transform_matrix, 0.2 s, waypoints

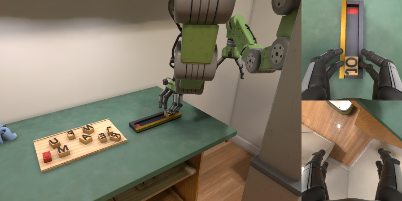R 433 -406 170, 0 1 -100, 82 57 0, 126, tips 18 -74 147, 18 74 147, -18 74 147, -18 -74 147. L 469 -31 52, 0 42 -91, 100 0 0, 43, tips 18 30 146, 18 -29 146, -18 -28 146, -18 29 146. Base. Camera -263 550 552, 75 -50 -44, -55 -83 0
right matrix: -0.571 0.821 0.000 0.433 0.821 0.571 0.006 -0.406 0.005 0.003 -1.000 0.170; gripper: 0.126; thumb: 0.018 -0.074 0.147; index: 0.018 0.074 0.147; middle: -0.018 0.074 0.147; ring: -0.018 -0.074 0.147
left matrix: -0.003 1.000 0.001 0.469 0.905 0.002 0.425 -0.031 0.425 0.002 -0.905 0.052; gripper: 0.043; thumb: 0.018 0.030 0.146; index: 0.018 -0.029 0.146; middle: -0.018 -0.028 0.146; ring: -0.018 0.029 0.146
base: 0.000 0.000 0.000

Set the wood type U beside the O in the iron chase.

right matrix: -0.571 0.821 0.000 0.433 0.821 0.571 0.005 -0.406 0.004 0.003 -1.000 0.170
left matrix: -0.004 1.000 0.001 0.470 0.905 0.003 0.426 -0.020 0.426 0.002 -0.905 0.074; gripper: 0.017; thumb: 0.018 0.024 0.145; index: 0.018 -0.021 0.144; middle: -0.018 -0.021 0.144; ring: -0.018 0.021 0.144
